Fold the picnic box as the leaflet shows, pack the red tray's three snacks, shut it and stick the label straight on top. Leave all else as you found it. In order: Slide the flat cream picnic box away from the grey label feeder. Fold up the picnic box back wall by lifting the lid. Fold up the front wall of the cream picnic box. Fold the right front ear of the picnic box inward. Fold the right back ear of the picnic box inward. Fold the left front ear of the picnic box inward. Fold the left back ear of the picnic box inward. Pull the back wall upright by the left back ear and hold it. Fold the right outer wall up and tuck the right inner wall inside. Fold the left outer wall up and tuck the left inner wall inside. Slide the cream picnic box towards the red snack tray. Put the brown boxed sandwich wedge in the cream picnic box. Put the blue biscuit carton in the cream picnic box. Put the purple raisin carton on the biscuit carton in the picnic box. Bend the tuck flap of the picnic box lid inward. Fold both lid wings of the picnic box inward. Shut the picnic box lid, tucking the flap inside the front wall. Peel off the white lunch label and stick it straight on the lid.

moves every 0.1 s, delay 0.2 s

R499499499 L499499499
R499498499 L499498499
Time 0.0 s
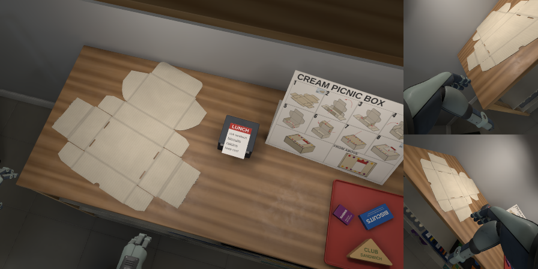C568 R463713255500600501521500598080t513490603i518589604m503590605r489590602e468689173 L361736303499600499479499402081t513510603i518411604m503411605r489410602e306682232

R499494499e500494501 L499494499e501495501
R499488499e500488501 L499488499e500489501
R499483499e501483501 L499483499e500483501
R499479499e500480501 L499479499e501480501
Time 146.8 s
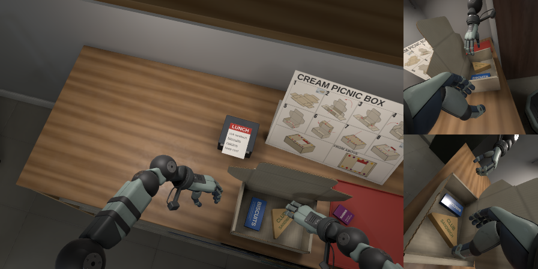C568 R579739281509599511425500566064t513502605i517580606m503577606r489577602e614651207 L510736294511590458403500475037t513485604i518436605m503436605r490436602e447663252

R541498488499517500500t500499500i500500499m500501500
R540498489500517500500i500498500m500501500
R539499490500518499500
R534499493500518499500i500499500
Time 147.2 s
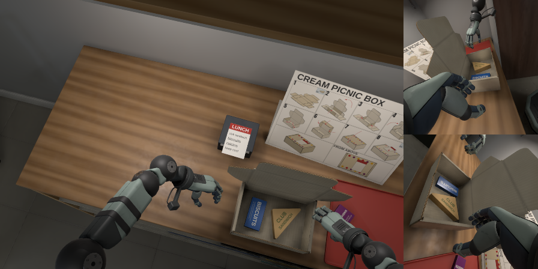C568 R597739276511599507445500583060t513505605i518578605m503576605r489577602e622651198 L510736294511590458403500475037t513485604i518436605m503436605r490436602e447663252

R528500496500517500500
R523501499500517500500
R519501501500517499500
R514502503500517499500
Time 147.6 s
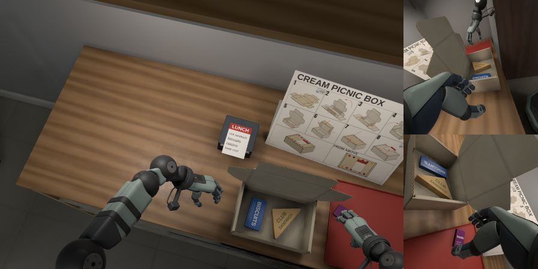C568 R612739274512599504469500595063t513502605i518577605m503577605r489577602e626650192 L510736294510590458403500475037t513485604i518436605m503436605r490436602e447663252

R511502505500517500500
R508502507500517500500
R507503507500517500500i500501500r500501500
R504504508500517500500
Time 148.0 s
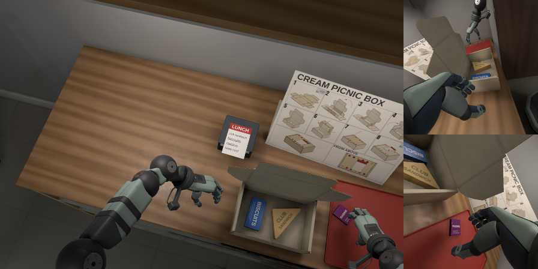C568 R618740276513599501495500600063t513501605i518577605m503577605r489577602e624650194 L510736294510590458403500475037t513485604i518436605m503436605r490436602e447663252

R503504509500517499500
R502504510500517499500
R501504511500517500500
R501504510500517500500
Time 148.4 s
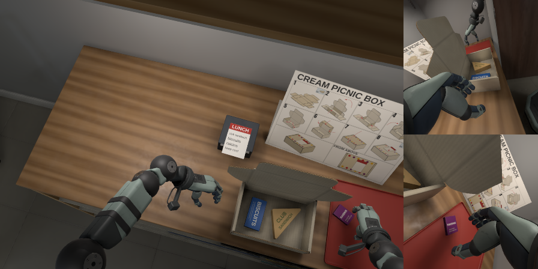C568 R620742280513599497521500598063t513501605i518578605m503577605r489578602e619650201 L510736294510590458403500475037t513485604i518436605m503436605r490436602e447663252

R501504510500517500500
R502504510500517500500
R501504510500517499500m500501500
R501504510500517499500
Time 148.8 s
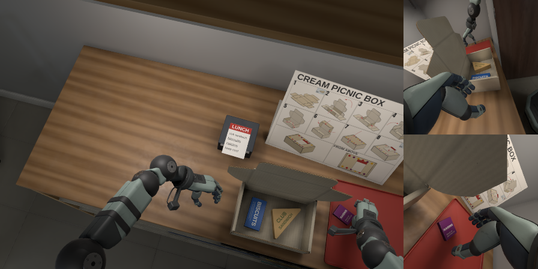C568 R621744285512599494546500589063t513501605i518578605m503577605r489578602e612653210 L510736294510590458403500475037t513485604i518436605m503436605r490436602e447663252

R501503509500515500500
R501502505500510500500
hold
R500500499
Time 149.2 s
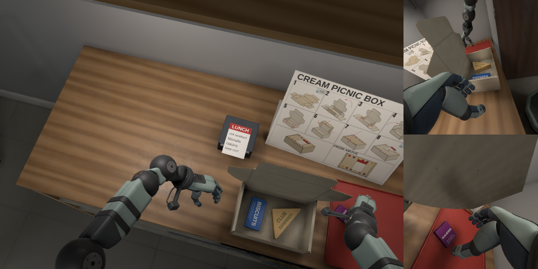C568 R621746290510599491566500576064t513501605i518578605m503578605r489578602e604657218 L510736294511590458403500475037t513485604i518436605m503436605r490436602e447663252

hold
hold
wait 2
R501515499e503514507
R500531500
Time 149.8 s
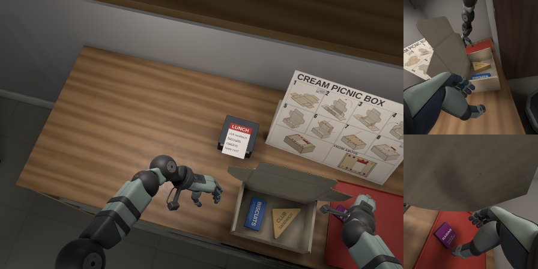C568 R621746290510599491567500574064t513501605i518578605m503578605r489578602e603658219 L510736294511590458403500475037t513485604i518436605m503436605r490436602e447663252

R501534500
R500530500
R500523499501501500500
R500517498
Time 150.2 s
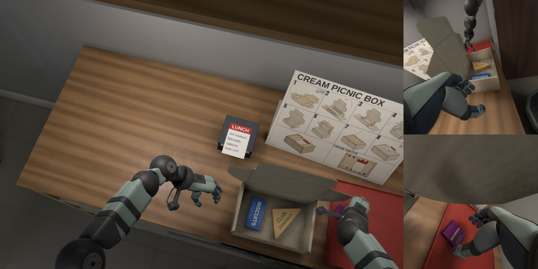C568 R621757290510599490567500575064t513501605i518578605m503578605r489578602e604665223 L510736294511590458403500475037t513485604i518436605m503436605r490436602e447663252

R500509498
hold
R500500499
Ri500499500m500499500r500499500
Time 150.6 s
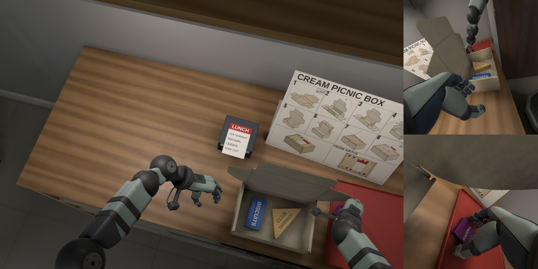C568 R621765290510599491567500574064t513501605i518578605m503578605r489578602e604671225 L510736294511590458403500475037t513485604i518436605m503436605r490436602e447663252

Rt500504500i500495500m500495500r500496500
hold
Ri500495500m500495500r500496500
Rt500503500i500495500m500495500r500495500
Rt500503500i500495500m500495500
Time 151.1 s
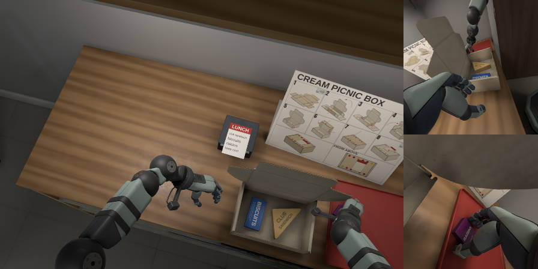C568 R621765291510599491567500574056t513504605i518573605m503574605r489575602e604671225 L510736294511590458403500475037t513485604i518436605m503436605r490436602e447663252

Rt500503500i500495500m500495500r500495500
Rt500503500i500495500m500495500r500495500
Rt500504500i500495500m500495500r500495500
Ri500495500m500494500r500495500
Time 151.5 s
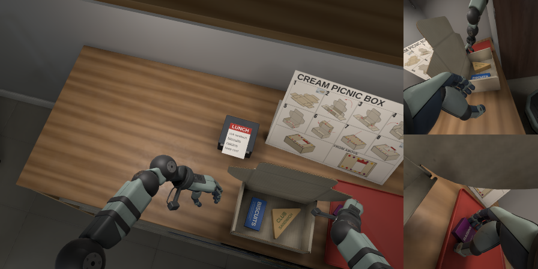C568 R621765291510599491567500574048t513507605i518568605m503568606r489570602e604671225 L510736294511590458403500475037t513485604i518436605m503436605r490436602e447663252

Rt500504500i500495500m500494500r500495500
Rt500504500i500495500m500494500r500495500
Rt499500500i500497500m500500499r500494500
Rt500505499m500499499r500494500
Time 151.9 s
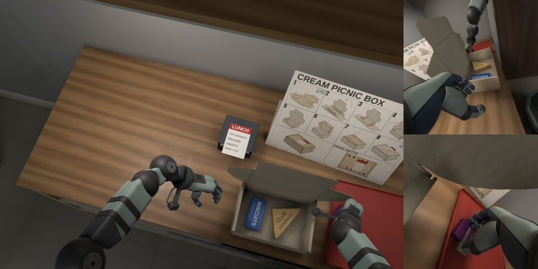C568 R621765291510599491567500574040t513510605i518563605m503563606r489564602e604671225 L510736294511590458403500475037t513485604i518436605m503436605r490436602e447663252

Rt500510499i500497499m500498499
Rt501514498i500495498m500496499r500498499
Rt500513499i500495499r500497499
Rt500513498i500493499m500496499
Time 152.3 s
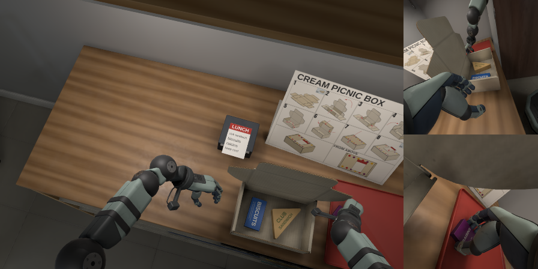C568 R621765291510599491567500574039t513510605i518561606m503562605r489560603e604671225 L510736294511590458403500475037t513485604i518436605m503436605r490436602e447663252

Rr500498499
Rt499513498
hold
R500497498 L501498499499499499500m500501500
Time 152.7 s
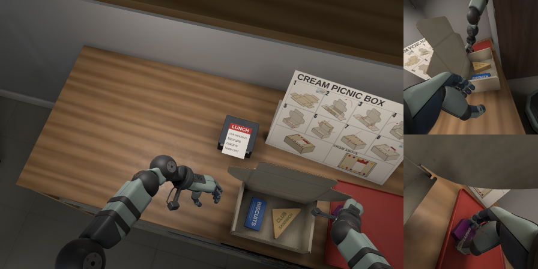C568 R621765291510599491567500574037t514511604i518561605m503561605r489560602e604671225 L510736294511590458403500475037t513485604i518436605m503436605r490436602e447663252

R500484498 L504492503496495496500
R500469499500499500500 L506486507493490493500t500499500i500501500r500501500
R500457497500496500500r501499500 L507484508491488491500
R499454493500492500500 L507484508491487491500m500501500
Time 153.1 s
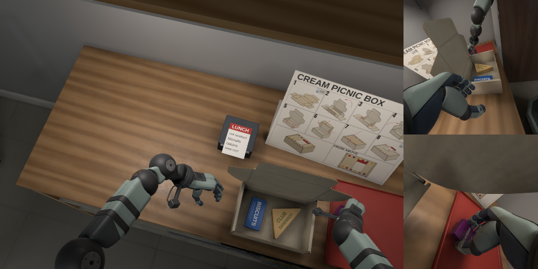C568 R621758291510599491567500574037t513511604i518561605m503561605r489560602e604666223 L512733296519587454405503468036t513485604i518436605m503437605r490436602e445665252

R499464489500487500500 L507483508491487491500t500497500i500501500
R500475487500483500500 L508483508491487490500t500492499i500503500m500502500r500501500
R500485486500483500500 L508484508491487491500t500499500i500500501m500501500
R499491487500483501500 L508484508491488491500t500496500i500503500m500502500r500501500
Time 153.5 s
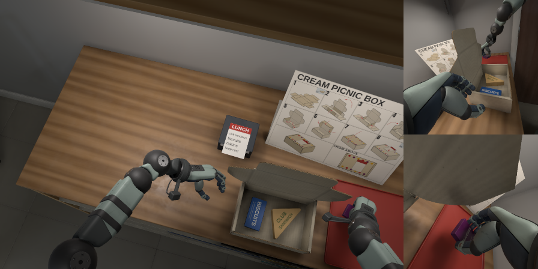C568 R620742287512599493552500586037t513511604i518561605m503561605r490560602e608653213 L516725300540576448415510449032t513482604i518438605m503438605r490437602e440671252

R499494487500482501500e521496480 L508484508491488490500t500503501i500500501m501500500
R499495486500482500500 L508484508491487491500t500501500i500501500r500501500
R498496486500482500500 L508484507491487491500t500502500
R497497487500482500500 L508484507491487490500m500501500r500501500
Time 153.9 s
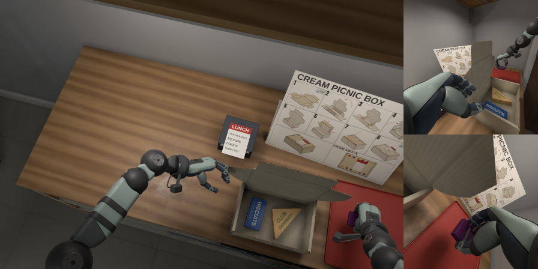C568 R620739281513599496527500596037t513511604i518561605m503561605r490560602e617650203 L520718304559561448428512432030t513481604i518439606m504439605r490438602e436676251

R495498488500482501500 L507484507491487490500r500501500
R495498489500482501500 L507484508491488491500t500499500i500501500r500501500e495511499
R493499490500482500500 L508484508491488491500t500497500i500503500
R490499491500482500500 L509485507491487491500t500499500i500501500m500501500r500501500
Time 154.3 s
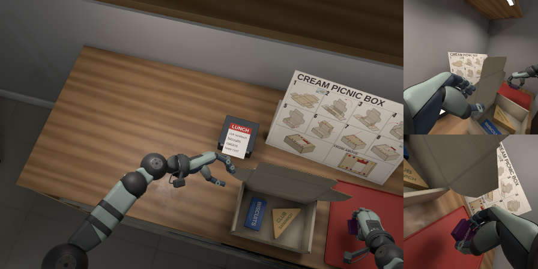C568 R618739277513599500503500600037t513511604i518561605m503561605r490560602e621649197 L523712307575547453442511419030t513482604i518439606m504439605r490439602e434679251

R487499493500482500500 L508484506491487491500t500498500i500503500
R484498495500482500500 L508484506491487491500t499500500i500500499m500501500r500501500
R479499497500482500500 L508485507491488491500r500501500
R475500500500482501500 L508486506492489491500i500499500
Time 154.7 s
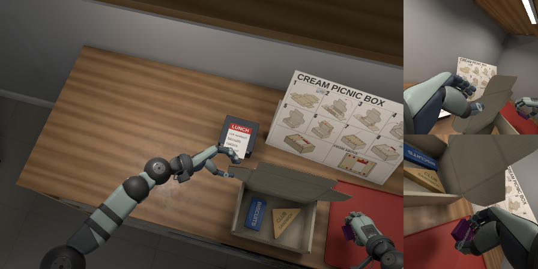C568 R614738274513599504475500597037t513511604i518561605m503561605r490560602e625650192 L528704311588530463460505409026t513480604i518442606m504440605r490440602e431682250

R468500503500482501500 L505491504495492494500
R462500507500482500500
R458501508500482500500 L499499499
R457501510500482500500e487505522
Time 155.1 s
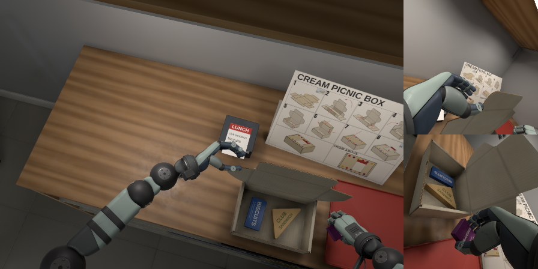C568 R601738275511599507450500587037t513511604i518561605m503561605r490560602e624650194 L531699314595517473473499404027t512480604i518441605m504441605r490440602e431683250

R458501510501483500500
R458501509501483501500
R457500509500482501500t501512499m500495499r499500500
R457500509500482500500
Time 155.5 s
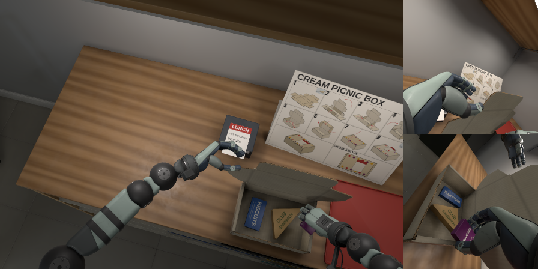C568 R582739280510599510428500570037t513511604i518561605m503561605r490560602e618651203 L531699314595517473473499404027t512480604i518441605m504441605r490441602e431683250

R458501510500482500500
R458501510500482500500
R459501509501483501500
R462501508501484501500
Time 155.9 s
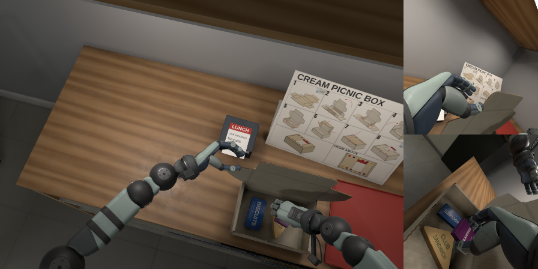C568 R563740285506599512412500547037t513511605i518561605m503561605r489560602e608653213 L530699314595517473473500404027t512480604i518441605m504441605r490441602e431683250

R477500504500490500500
R492499501
hold
hold
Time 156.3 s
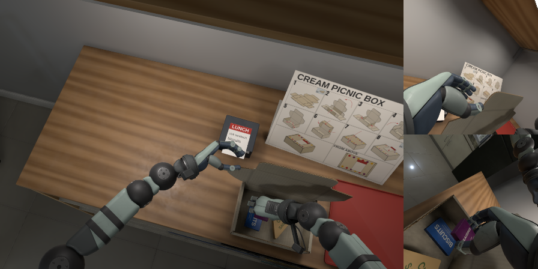C568 R549741289504599513404500529037t513511605i518561605m503561605r489560602e599657221 L530700315595517473473499404027t512480604i518441605m504441605r490441602e431683250

R501499498
hold
R500502499
R501514499
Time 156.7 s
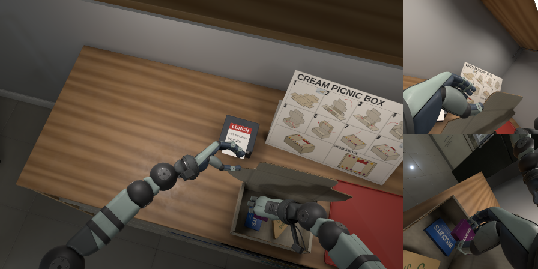C568 R550741288504599513405500530037t513511605i518561605m503561605r489560602e599657221 L531699314595517473473500404027t512480604i518441605m504441605r490441602e431683250

R501527498
R501534498
R501534499
R501529498
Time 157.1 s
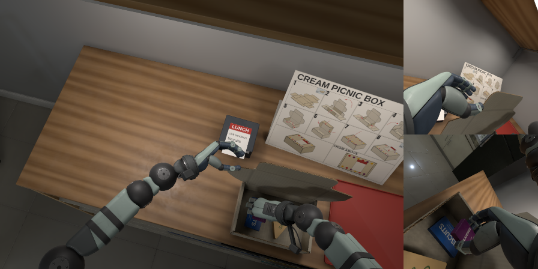C568 R550749288504599513405500530037t513511605i518561605m503561605r489560602e598661223 L530699314595517473473500404027t512480604i518441605m504441605r490441602e431683250

R501521498t500509499i499495499m501496499r501500500e501519507
R500512498t500503500i500498500m500499500r501500500
Rt500499500i500501500m500501500r500501500
hold
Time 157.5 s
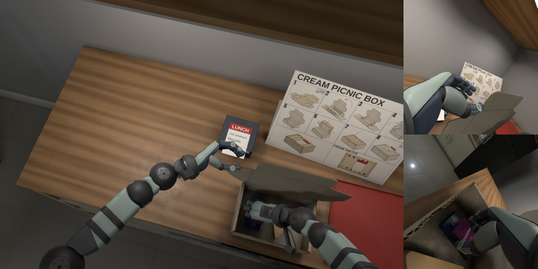C568 R550761288504599513405500530037t513511605i518561605m503561605r489560602e598669227 L530700314595517473473500404027t512480604i518441605m504441605r490441602e431683250

R501499499500499500500i500501500m500501500r499501500
Rt500499500i500501500m500501500r500502500
Rt500497500i500503500m500503500r500504500
Rt500494500i500508500m500508500r500509500
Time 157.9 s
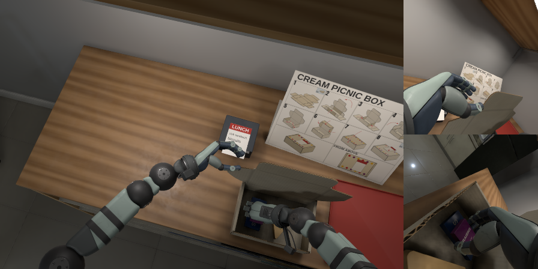C568 R550761288504599513404500529041t513509605i518563606m503563606r489561602e598670227 L530699314595517473473500404027t512480604i518441605m504441605r490441602e431683250

Rt500494500i500510500m500510500r500511500
Rt499497500
Rt499500500
hold
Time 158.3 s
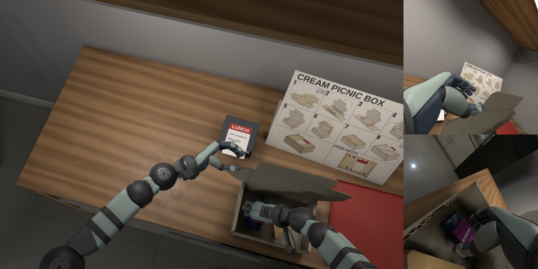C568 R550761288504599513404500529056t513504605i518572606m503572606r489572602e598670227 L530699314595517473473500404027t512480604i518441605m504441605r490441602e431683250

R501496498
R501478499t500501500
R502459498500501500500t500501500
R507453496498503502500t500504500i500499500m500499500
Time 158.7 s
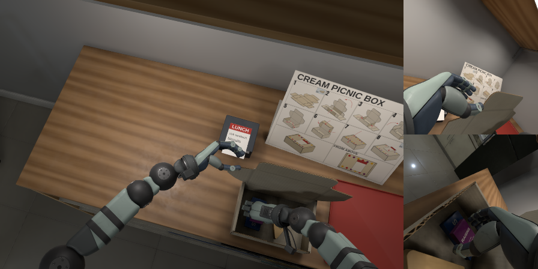C568 R550759288504599513404500529056t513504605i518573606m503573606r489573602e598670227 L530699315595517473473499404027t512480604i518441605m504441605r490441602e431683250

R515458493496506504500t500501500r500499500
R525473491493509505500t500502500
R531486489491511506500t500506500i500496500m500497500r500498500
R534494489491513507500t500499500i500501500m500500499
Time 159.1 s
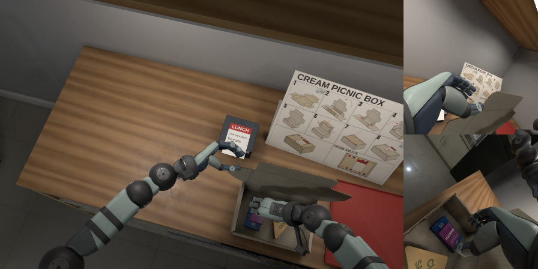C568 R554741287501600509407498535053t513507605i518573606m503572606r489573602e602659220 L530699314595517473473500404027t512480604i518441605m504441605r490441602e431683250

R533496488491513508500t500504500i500498500m500498500r500498500
R533496488490512508500t500499500m500499500
R533496488490512507500t500501500i500499500r500498500
R533496488491513507500e525509484
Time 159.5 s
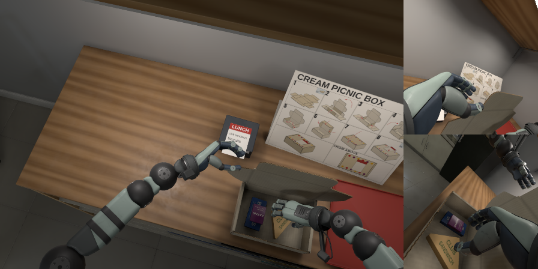C568 R568738282490599495415494553049t513509605i518571606m503571605r489571602e613658213 L531699314595517473473499404027t512480604i518441605m504441605r490441602e431683250

R532497488491513507500t500505500i500498500m500498500r500497500
R533497488491512507500t500501500i500499500r500499500
R533496488491512507500t500502500i500496500m500497500r500498500
R531496489491513508500t500503500i500498500
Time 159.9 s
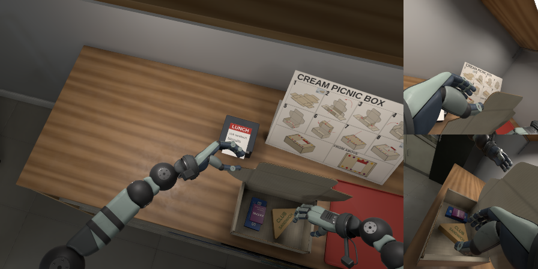C568 R582737276477596484428494569045t513511605i518570606m503569605r489569602e624661205 L531699314595517473473500404027t512480604i518441605m504441605r490441602e431683250

R530496491491513508500t500501500i500499500
R527496494493513508500i500499500r500498500
R524496497494513509500t500504499i500496499m500498499r500497500
R521495501495513510500t500501500i500498500m500498500r500499500
